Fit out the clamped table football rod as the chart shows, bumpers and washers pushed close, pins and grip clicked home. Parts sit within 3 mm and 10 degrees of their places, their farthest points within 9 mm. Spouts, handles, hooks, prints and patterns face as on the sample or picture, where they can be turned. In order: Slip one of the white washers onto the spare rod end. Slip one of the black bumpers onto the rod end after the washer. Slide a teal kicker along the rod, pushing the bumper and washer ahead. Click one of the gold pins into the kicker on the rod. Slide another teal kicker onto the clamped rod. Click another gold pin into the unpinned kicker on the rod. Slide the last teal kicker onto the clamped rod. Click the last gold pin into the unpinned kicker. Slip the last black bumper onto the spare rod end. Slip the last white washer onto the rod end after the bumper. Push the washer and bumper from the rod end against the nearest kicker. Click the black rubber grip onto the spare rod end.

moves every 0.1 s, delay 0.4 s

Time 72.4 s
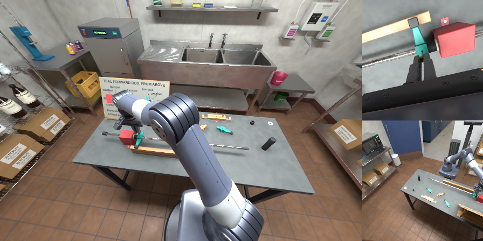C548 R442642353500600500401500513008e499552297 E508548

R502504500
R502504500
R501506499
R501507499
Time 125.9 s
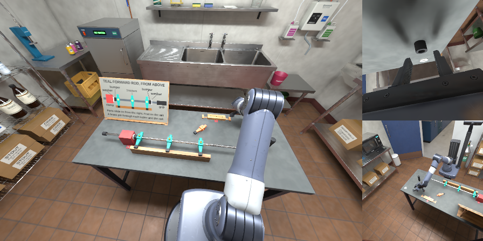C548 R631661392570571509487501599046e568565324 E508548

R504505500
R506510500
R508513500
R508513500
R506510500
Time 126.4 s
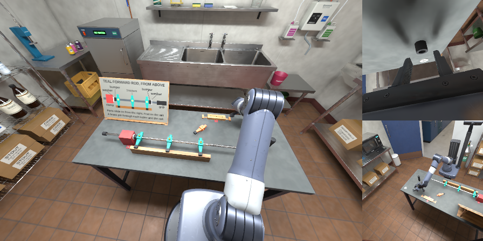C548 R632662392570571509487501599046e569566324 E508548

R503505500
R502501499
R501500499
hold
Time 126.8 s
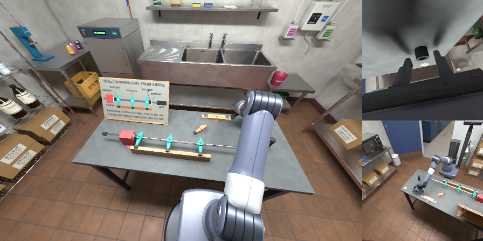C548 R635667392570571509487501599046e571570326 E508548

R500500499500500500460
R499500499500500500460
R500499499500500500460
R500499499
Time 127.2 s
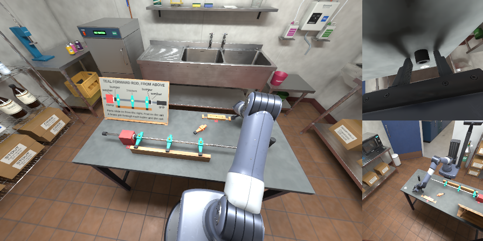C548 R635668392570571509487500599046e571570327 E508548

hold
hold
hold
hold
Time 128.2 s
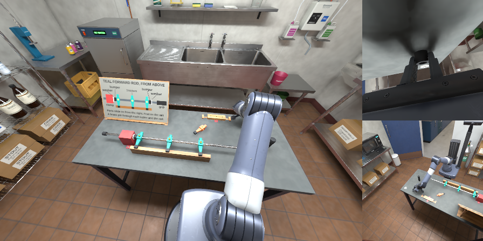C548 R635666392570571509487501599024e571569326 E508548

R484492464497504524500
R481495459497505528500
R480495458498505530500
R479495458498505531500
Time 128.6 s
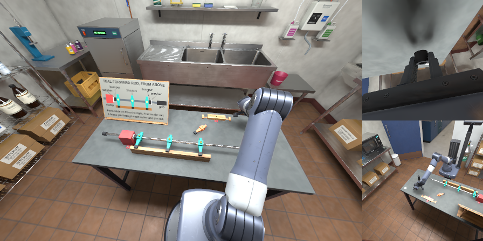C548 R632660384556583506490500599024e572560318 E508548

R479494458499505531500
R479493458499505531500
R479492458500505531500
R478491458501505531500
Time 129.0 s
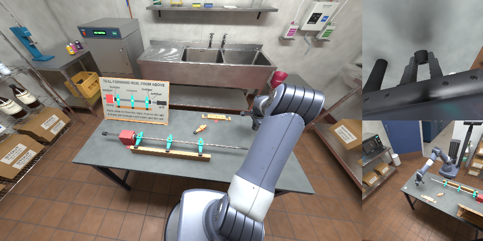C548 R624658367517599500497500600024e577551307 E508548

R479490459501505530500
R480490460501505530500
R481492462501504528500
R483496468502504524500
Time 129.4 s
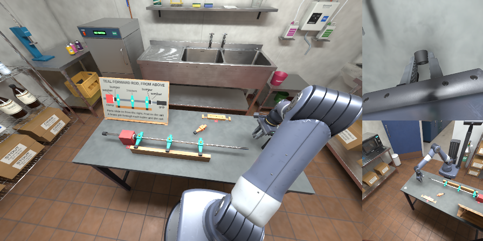C548 R614654350472596502505499600024e584548297 E508548

R486502476501503518500
R490508485501501511500
R493510493500500506500
R496509498
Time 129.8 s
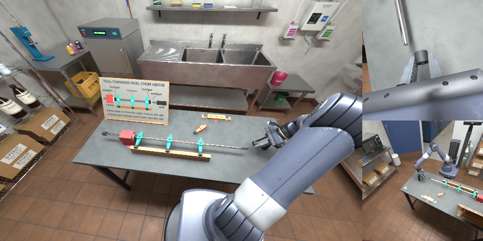C548 R606651335437578508512499599024e592549291 E508548

R498506499
hold
hold
hold
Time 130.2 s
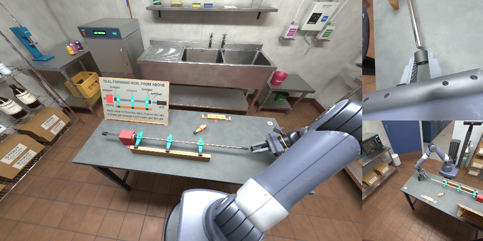C548 R603655331429570509513500599024e596552291 E508548

R498499500
R497499500
R495500501500500499500
R493500501
R492500501
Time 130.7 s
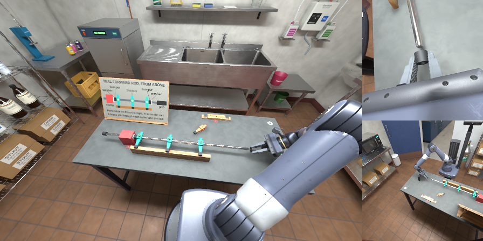C548 R603655331429570509513500599024e596552291 E508548

R492500500
R490499500
R488499501
R485500502
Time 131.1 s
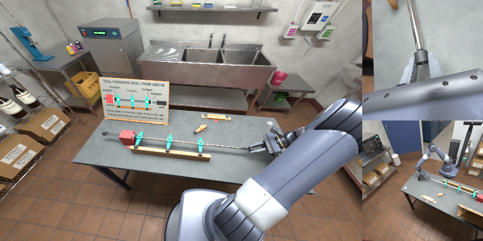C548 R600656331430571509513500599024e594551291 E508548

R484499502
R487499501
R491499500
R495500500
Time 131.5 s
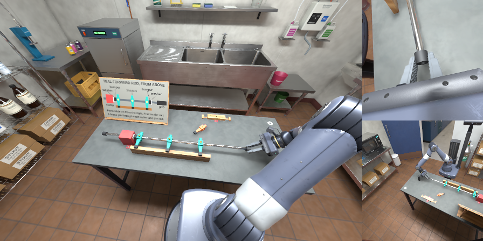C548 R595656332430571509513500599024e592550292 E508548

hold
hold
hold
R500499499500500500516
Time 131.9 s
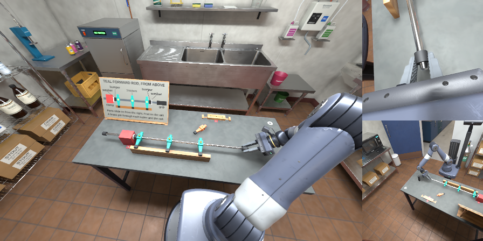C548 R591655332430571509513500599024e590548292 E508548

hold
hold
hold
hold
hold
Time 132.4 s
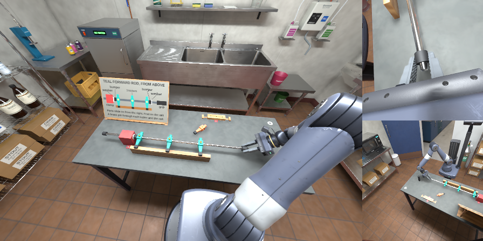C548 R591655332430571509513500599035e590548292 E508548

R500497500
R500493500
R502486501500500498500
R506478505500500495500
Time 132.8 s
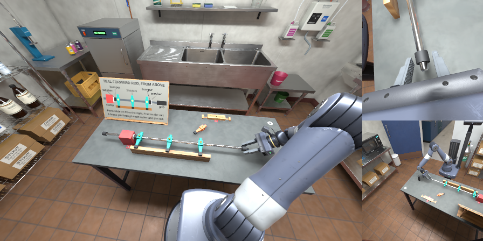C548 R591655332430571509513500599040e590548292 E508548

R514474511499499490507
R524475518498497485500
R533483525498496480500
R539494531498496477500
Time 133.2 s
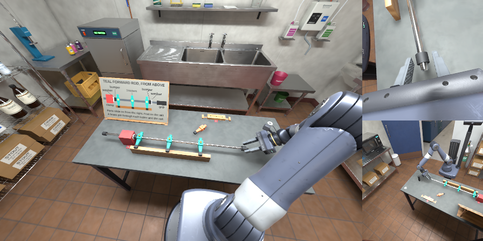C548 R592650333432573509513500599040e586545290 E508548

R544502535499496475500
R545509536499496475500
R546512536499496475500
R547512537500496474500
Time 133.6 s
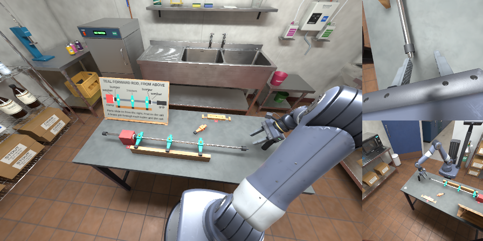C548 R606642344455589503508500600047e582543291 E508548

R548512537501496474500
R547511537501496474500
R547511538501496474500
R547510538501496474500
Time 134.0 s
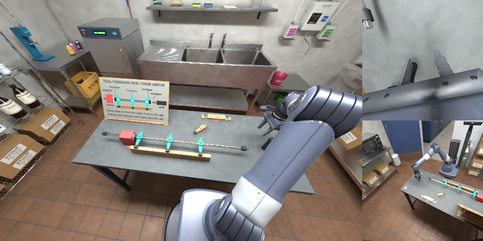C548 R626647359491600500502500600047e583550301 E508548

R547510537502495474500
R545509537502495474500
R540510532502496475500
R533513526503496476500
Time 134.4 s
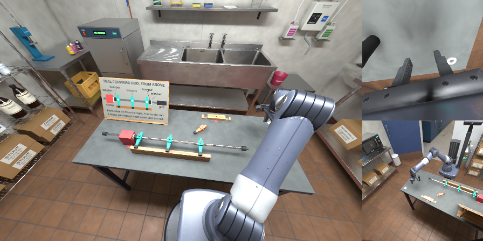C548 R647651376528596501496500600047e585560312 E508548

R523513516503496480500
R511511508502497486500
R503508502501499492500
R501504500
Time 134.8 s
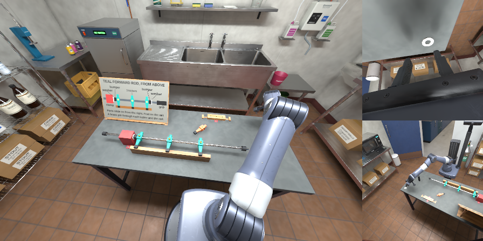C548 R664656389560580506490500599047e587573321 E508548

hold
hold
hold
R500503499
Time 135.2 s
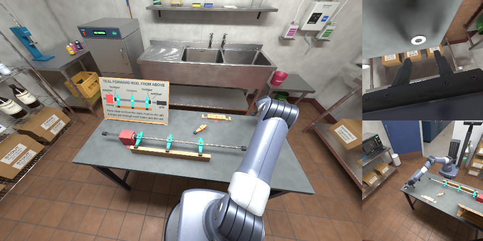C548 R667659392570571509487500599047e586577323 E508548

R501508499
R503513499
R504516499
R504515499
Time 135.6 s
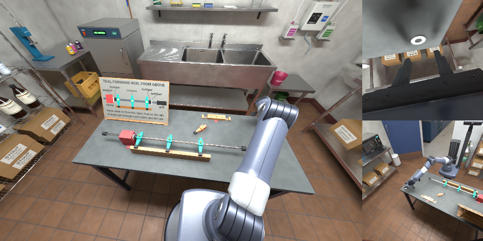C548 R667660392570571509487500599047e586577323 E508548

R503512499
R502508499
R501504500
hold
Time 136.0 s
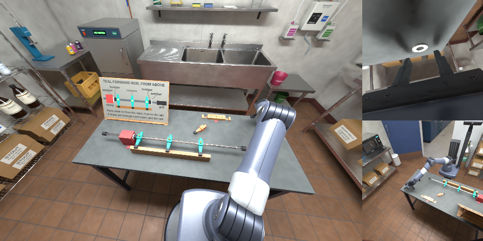C548 R669666392570571509487500599047e588581325 E508548

hold
R499499499500499500460
R499499499500499500460
R500499499500500500460
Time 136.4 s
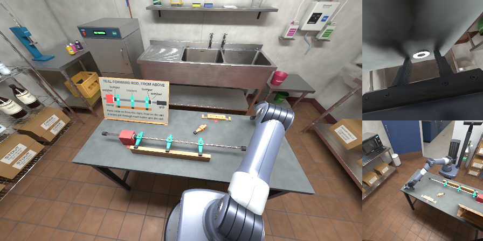C548 R669669392570571509487500599047e589583325 E508548

R500499499500500500464
hold
hold
hold
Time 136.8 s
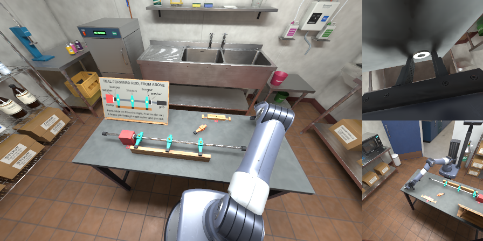C548 R669669392570571509486500599032e589583325 E508548

hold
R499495499
R499490499
R496482496500501502500
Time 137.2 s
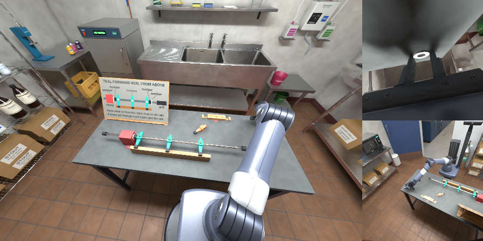C548 R669669392570571509486500599030e589583325 E508548

R493475492500501505500
R486470485499502511500
R479467478498503517500
R473466472497504522500
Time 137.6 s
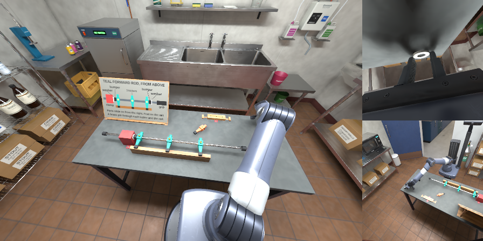C548 R669665391569572509487500599030e588580324 E508548

R469466468497504526500
R465466466498504528500
R463468465498505528500
R462475463498505527500
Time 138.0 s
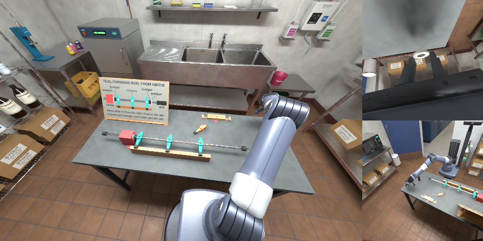C548 R661652383552585505491500600030e586566316 E508548

R460483461499504527500
R458492459500504528500
R456499457500505528500
R457507458500505527500
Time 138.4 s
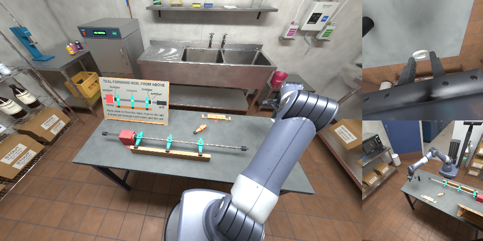C548 R645639369515599501498500600030e585555305 E508548

R458512460500504527500
R459517461501504528500
R461521462501504527500
R464523465502504525500
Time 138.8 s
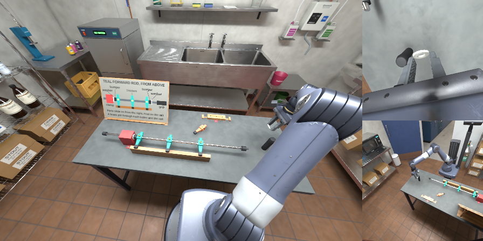C548 R627638352476597502505499600030e585548295 E508548

R469523471502504521500
R477522480501503514500
R484520488500501509500
R491515494500500504500
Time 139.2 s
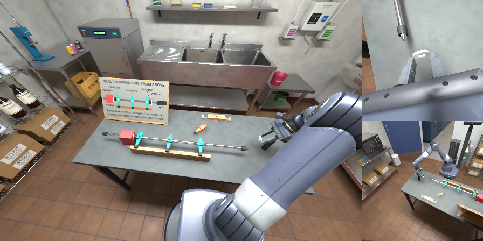C548 R610646337441580507511499599030e590548290 E508548

R496509498
R499504499
hold
R500500500
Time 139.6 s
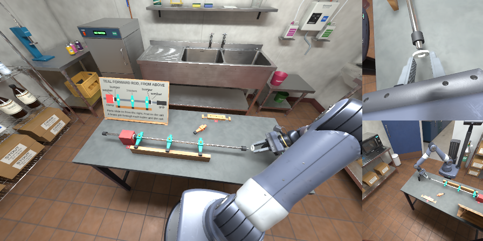C548 R603654331430570510514500599030e595552291 E508548

hold
hold
hold
R498499500
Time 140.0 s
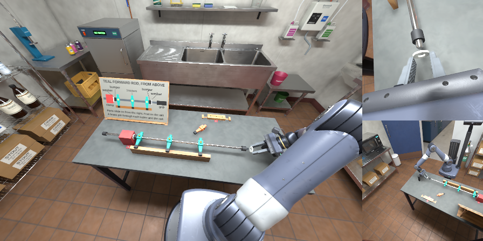C548 R602656331430570510514500599030e596552291 E508548

R496499500
R494500500
R492500500
R490500500
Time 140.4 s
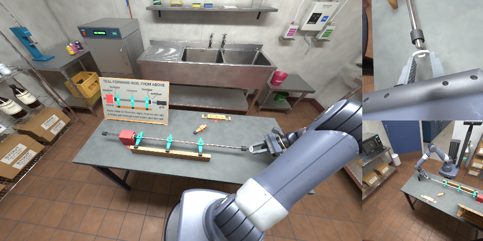C548 R602656331430570510514500599030e595552291 E508548

R489499501
R486499502
R483500502
R485500501
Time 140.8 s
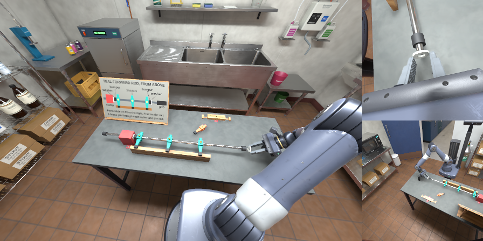C548 R599656331430571510514500599030e594551291 E508548

R489499500
R495499500
hold
hold
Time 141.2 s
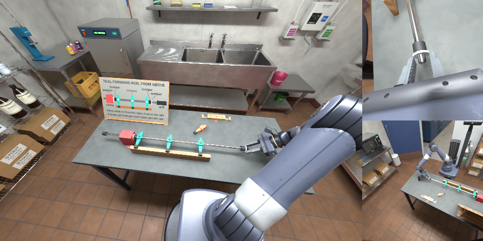C548 R593656332430571509514500599030e591549292 E508548

R500500499500500500510
R500500499500500500509
hold
hold
hold
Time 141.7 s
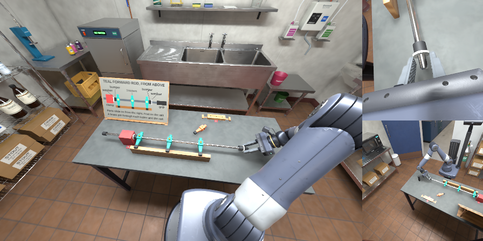C548 R592656332430571510514500599030e590549292 E508548

R503499499
R506499499
R508500499
R508500498
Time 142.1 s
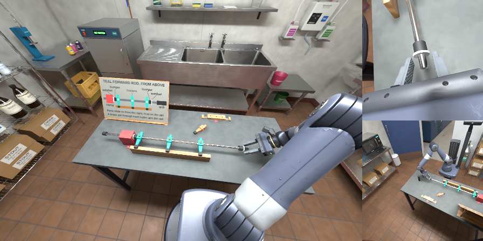C548 R592656332430571510514500599039e590549292 E508548

hold
R501499499
hold
R500499500500500500480
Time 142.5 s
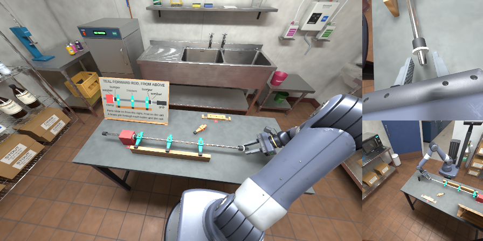C548 R594656332430571509514500599039e592550292 E508548

hold
hold
hold
hold
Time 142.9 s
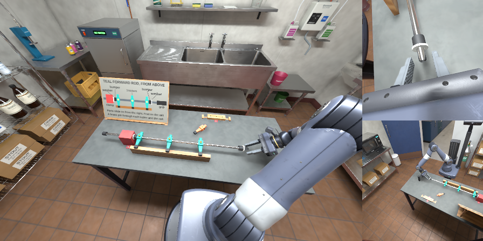C548 R595655332430571510514500599035e592550292 E508548

hold
R498500500
R496500500
R492500500
R487500501
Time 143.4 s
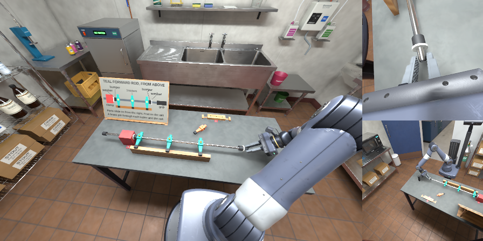C548 R595655332430571509514500599019e592550292 E508548

R482500502
R476500502
R470499503
R462499504
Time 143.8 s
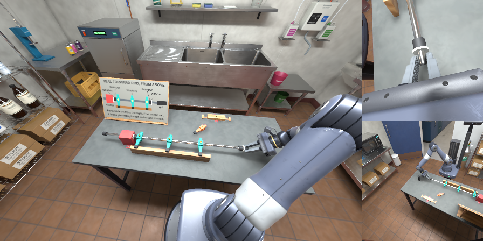C548 R592656332430571510514500599019e590549292 E508548

R451500505
R446500505
R445500505
R445500505
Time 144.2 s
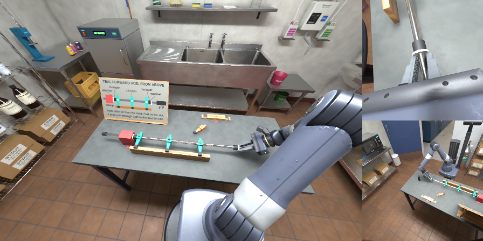C548 R581656334431572510514500599019e584545293 E508548

R447500504
R448500504
R453500504
R459500503
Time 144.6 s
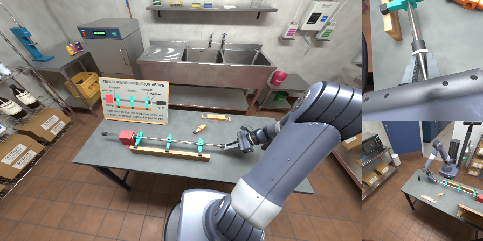C548 R563656337431572510514500599019e574542294 E508548

R468500502
R476500501
R482500501
R486500500
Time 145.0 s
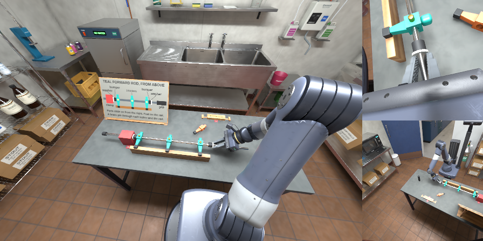C548 R547656339431572509514500599019e566539295 E508548

R489500500
hold
hold
R495500499
